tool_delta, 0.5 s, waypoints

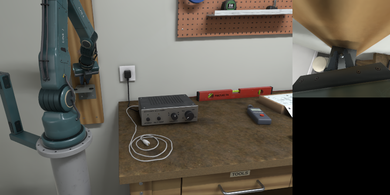R -318 264 1002, -32 77 56, 86 0 50, 19. Camera 1271, -1 34 94, 100 3 0

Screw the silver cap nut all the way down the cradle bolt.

R500499500532500462500
